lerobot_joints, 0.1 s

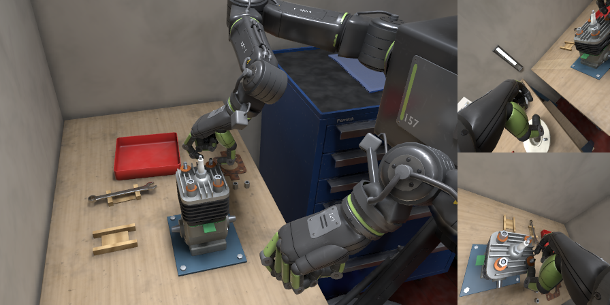R joints 100 49 -103 127 59 -99 116, 438 -226 186, 0 0 -100, 77 -64 0, 18, tips 17 24 107, 18 69 108, 6 44 66, -10 42 59, -21 40 54. L joints 100 54 -93 128 67 -68 57, 435 136 233, 0 0 -100, -92 39 0, 18, tips 17 -23 106, 17 -70 108, 6 -44 74, -10 -40 66, -21 -39 60. Torso joints 433. Base. Camera 666 440 706, -31 -76 -57, -93 38 0
{"right_j1.pos": 99.9, "right_j2.pos": 49.3, "right_j3.pos": -103.3, "right_j4.pos": 126.7, "right_j5.pos": 58.6, "right_j6.pos": -98.5, "right_j7.pos": 116.0, "right_grip.pos": 18, "right_thumb_x.pos": 16.9, "right_thumb_y.pos": 24.1, "right_thumb_z.pos": 106.5, "right_index_x.pos": 17.5, "right_index_y.pos": 69.4, "right_index_z.pos": 107.9, "right_middle_x.pos": 6.4, "right_middle_y.pos": 43.9, "right_middle_z.pos": 66.4, "right_ring_x.pos": -9.6, "right_ring_y.pos": 42.0, "right_ring_z.pos": 59.1, "right_little_x.pos": -21.4, "right_little_y.pos": 40.1, "right_little_z.pos": 53.5, "left_j1.pos": 100.0, "left_j2.pos": 54.2, "left_j3.pos": -93.3, "left_j4.pos": 127.8, "left_j5.pos": 67.0, "left_j6.pos": -67.8, "left_j7.pos": 56.7, "left_grip.pos": 19, "left_thumb_x.pos": 17.0, "left_thumb_y.pos": -23.5, "left_thumb_z.pos": 106.4, "left_index_x.pos": 17.3, "left_index_y.pos": -69.7, "left_index_z.pos": 107.5, "left_middle_x.pos": 6.5, "left_middle_y.pos": -43.8, "left_middle_z.pos": 74.1, "left_ring_x.pos": -9.7, "left_ring_y.pos": -40.3, "left_ring_z.pos": 65.9, "left_little_x.pos": -20.9, "left_little_y.pos": -39.3, "left_little_z.pos": 59.7, "t1.pos": 433.1, "forward.pos": 0.0, "left.pos": 0.0, "turn_left.pos": 0.0}

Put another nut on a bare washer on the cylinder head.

{"right_j1.pos": 100.9, "right_j2.pos": 49.3, "right_j3.pos": -102.3, "right_j4.pos": 126.6, "right_j5.pos": 60.0, "right_j6.pos": -99.3, "right_j7.pos": 115.3, "right_grip.pos": 20, "right_thumb_x.pos": 16.5, "right_thumb_y.pos": 22.8, "right_thumb_z.pos": 106.6, "right_index_x.pos": 17.2, "right_index_y.pos": 71.0, "right_index_z.pos": 107.9, "right_middle_x.pos": 6.4, "right_middle_y.pos": 43.3, "right_middle_z.pos": 71.5, "right_ring_x.pos": -10.6, "right_ring_y.pos": 43.0, "right_ring_z.pos": 63.1, "right_little_x.pos": -21.2, "right_little_y.pos": 39.7, "right_little_z.pos": 57.4, "left_j1.pos": 100.0, "left_j2.pos": 54.2, "left_j3.pos": -93.3, "left_j4.pos": 127.9, "left_j5.pos": 67.0, "left_j6.pos": -67.8, "left_j7.pos": 56.7, "left_grip.pos": 19, "left_thumb_x.pos": 17.2, "left_thumb_y.pos": -22.9, "left_thumb_z.pos": 106.5, "left_index_x.pos": 17.3, "left_index_y.pos": -69.8, "left_index_z.pos": 107.5, "left_middle_x.pos": 6.5, "left_middle_y.pos": -43.9, "left_middle_z.pos": 73.6, "left_ring_x.pos": -9.7, "left_ring_y.pos": -40.4, "left_ring_z.pos": 65.8, "left_little_x.pos": -20.7, "left_little_y.pos": -39.3, "left_little_z.pos": 59.7, "t1.pos": 433.1, "forward.pos": 0.0, "left.pos": -0.1, "turn_left.pos": 0.0}
